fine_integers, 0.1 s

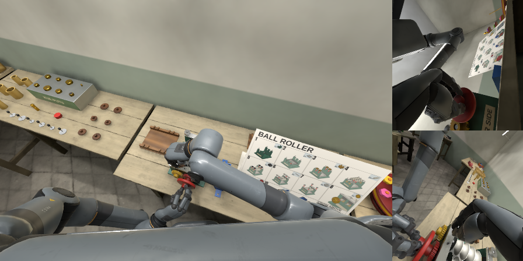R 362 53 969, 0 -1 -100, 39 92 -1, 0, tips 17 42 123, 24 53 124, 6 50 124, -13 42 61. L 289 32 888, 91 -41 0, 27 61 -74, 17, tips 17 -28 123, 25 -61 124, 6 -64 124, -14 -42 56. Base. Head -3 56. Camera 121 -4 1556, 56 -3 -83, -5 -100 0
36238,5251,96948,6316,30760,-159,0,1660,4194,12315,2403,5314,12444,560,5029,12421,-1335,4153,6082,28885,3207,88844,-3457,16224,-9729,1746,1662,-2834,12335,2475,-6072,12432,560,-6388,12439,-1353,-4249,5609,0,0,0,-512,9780

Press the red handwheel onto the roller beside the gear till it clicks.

36750,5328,95638,6451,30733,-160,0,1700,4517,12211,2394,5073,12364,560,5004,12350,-1346,4159,6048,28910,3190,88859,-3454,16224,-9728,261,1886,-5050,11615,2383,-5152,12120,560,-5099,11860,-1343,-4253,5602,2,0,-3,-527,9764
